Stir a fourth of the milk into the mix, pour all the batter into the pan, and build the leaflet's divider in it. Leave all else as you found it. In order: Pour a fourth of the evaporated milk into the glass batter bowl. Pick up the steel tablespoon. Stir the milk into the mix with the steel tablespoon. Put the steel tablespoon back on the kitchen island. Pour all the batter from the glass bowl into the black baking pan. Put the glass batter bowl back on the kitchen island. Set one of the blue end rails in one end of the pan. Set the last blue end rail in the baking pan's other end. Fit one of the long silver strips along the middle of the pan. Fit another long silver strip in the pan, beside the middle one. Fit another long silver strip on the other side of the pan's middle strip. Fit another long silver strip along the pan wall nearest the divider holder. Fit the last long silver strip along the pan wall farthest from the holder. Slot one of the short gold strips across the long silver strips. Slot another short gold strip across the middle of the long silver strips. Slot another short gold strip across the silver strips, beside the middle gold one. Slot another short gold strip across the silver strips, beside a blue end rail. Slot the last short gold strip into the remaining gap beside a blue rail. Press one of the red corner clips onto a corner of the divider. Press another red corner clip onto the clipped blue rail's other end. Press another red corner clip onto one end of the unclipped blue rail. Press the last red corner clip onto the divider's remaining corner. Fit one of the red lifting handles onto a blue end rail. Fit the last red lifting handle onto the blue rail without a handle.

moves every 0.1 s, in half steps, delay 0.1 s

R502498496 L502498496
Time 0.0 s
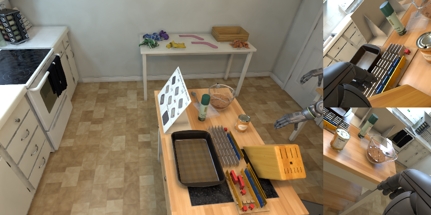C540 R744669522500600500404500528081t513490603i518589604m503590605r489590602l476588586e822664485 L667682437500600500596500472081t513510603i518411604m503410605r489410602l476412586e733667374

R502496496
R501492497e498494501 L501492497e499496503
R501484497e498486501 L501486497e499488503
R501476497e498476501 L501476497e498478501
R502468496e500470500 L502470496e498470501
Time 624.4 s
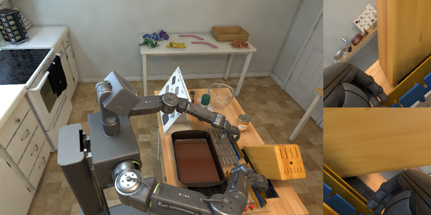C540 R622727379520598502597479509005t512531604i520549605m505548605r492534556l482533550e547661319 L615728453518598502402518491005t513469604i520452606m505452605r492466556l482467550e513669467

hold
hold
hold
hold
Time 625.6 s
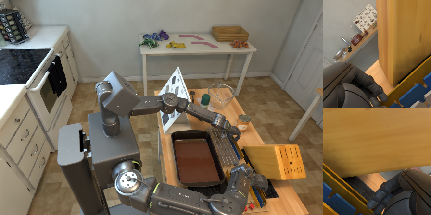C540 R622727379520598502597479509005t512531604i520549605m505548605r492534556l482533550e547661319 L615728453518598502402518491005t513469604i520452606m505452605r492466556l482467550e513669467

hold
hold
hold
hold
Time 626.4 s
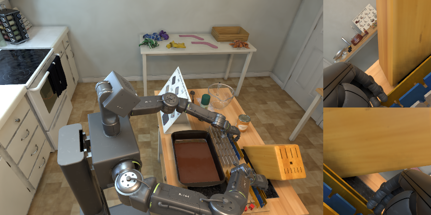C540 R622727379520598502597479509005t512531604i520549605m505548605r492534556l482533550e547661319 L615728453518598502402518491005t513469604i520452606m505452605r492466556l482467550e513669467

hold
hold
hold
hold
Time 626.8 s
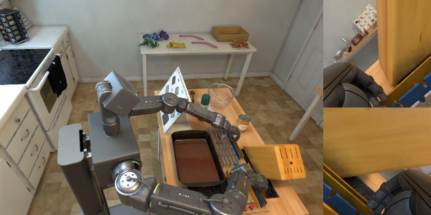C540 R622727379520598502597479509005t512531604i520549605m505548605r492534556l482533550e547661319 L615728453518598502402518491005t513469604i520452606m505452605r492466556l482467550e513669467

hold
hold
hold
hold
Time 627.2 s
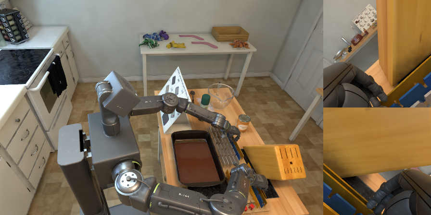C540 R622727379520598502597479509005t512531604i520549605m505548605r492534556l482533550e547661319 L615728453518598502402518491005t513469604i520452606m505452605r492466556l482467550e513669467

hold
hold
hold
hold
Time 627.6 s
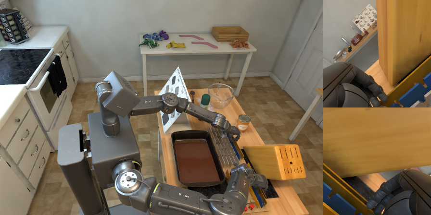C540 R622727379520598502597479509005t512531604i520549605m505548605r492534556l482533550e547661319 L615728453518598502402518491005t513469604i520452606m505452605r492466556l482467550e513669467

hold
hold
hold
hold
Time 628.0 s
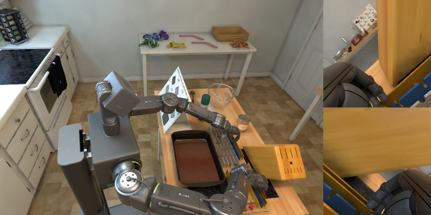C540 R622727379520598502597479509005t512531604i520549605m505548605r492534556l482533550e547661319 L615728453518598502402518491005t513469604i520452606m505452605r492466556l482467550e513669467

hold
hold
hold
hold
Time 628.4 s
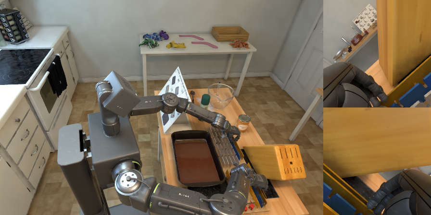C540 R622727379520598502597479509005t512531604i520549605m505548605r492534556l482533550e547661319 L615728453518598502402518491005t513469604i520452606m505452605r492466556l482467550e513669467

hold
hold
hold
hold
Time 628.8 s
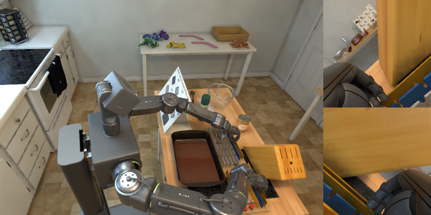C540 R622727379520598502597479509005t512531604i520549605m505548605r492534556l482533550e547661319 L615728453518598502402518491005t513469604i520452606m505452605r492466556l482467550e513669467

hold
hold
hold
hold
